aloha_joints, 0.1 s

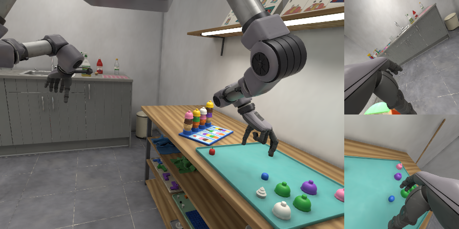R joints -40 25 108 -4 -94 140, 106 -490 907, 1 0 -100, -60 -80 0, 84, tips 15 -3 125, 25 96 126, 5 96 125, -11 40 66, -27 38 59. L joints -30 23 132 157 76 -125, 312 333 1008, 9 21 -97, -76 -61 -20, 96, tips 15 12 123, 26 -105 124, 5 -106 125, -16 -106 122, -40 -102 103. Torso joints 662. Base. Camera -623 -117 1211, 96 -5 -27, -3 -100 8
[-0.516, 0.402, 2.310, 2.742, 1.322, -2.189, 1.00, 0.015, 0.012, 0.123, 0.026, -0.105, 0.124, 0.005, -0.106, 0.125, -0.016, -0.106, 0.122, -0.040, -0.102, 0.103, -0.691, 0.445, 1.882, -0.075, -1.642, 2.438, 0.88, 0.015, -0.003, 0.125, 0.025, 0.096, 0.126, 0.005, 0.096, 0.125, -0.011, 0.040, 0.066, -0.027, 0.038, 0.059, 0.662, 0.000, 0.000, 0.000]

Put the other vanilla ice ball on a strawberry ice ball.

[-0.517, 0.401, 2.311, 2.739, 1.321, -2.189, 1.00, 0.015, 0.012, 0.123, 0.026, -0.105, 0.124, 0.005, -0.106, 0.125, -0.016, -0.106, 0.122, -0.040, -0.102, 0.103, -0.829, 0.464, 1.874, -0.016, -1.557, 2.597, 0.88, 0.015, -0.004, 0.125, 0.025, 0.096, 0.126, 0.005, 0.097, 0.125, -0.011, 0.040, 0.066, -0.027, 0.038, 0.059, 0.662, 0.000, 0.000, 0.000]
